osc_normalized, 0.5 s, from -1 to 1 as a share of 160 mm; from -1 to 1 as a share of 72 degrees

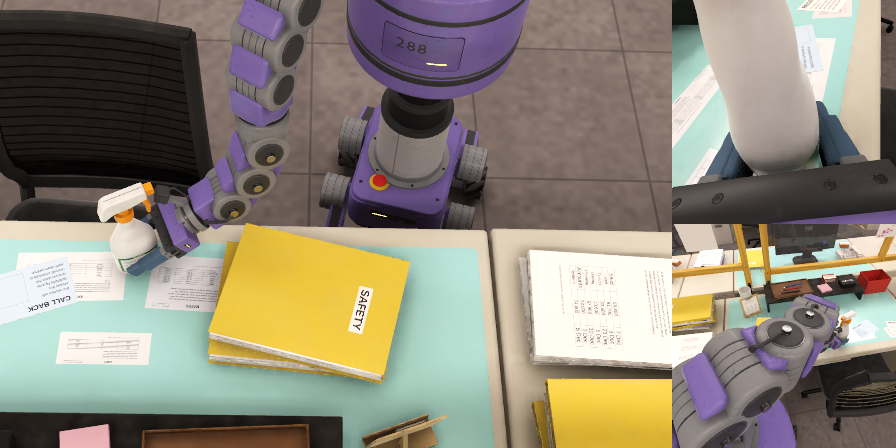R 597 -424 36, 56 -71 -43, -78 -63 1, 55. Base. Camera 1269 85 1491, -50 -10 -86, -26 97 4

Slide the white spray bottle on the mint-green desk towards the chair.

[0.003, 0.000, -0.052, 0.000, 0.000, 0.000, 0.04, 0.000, 0.000, 0.000]
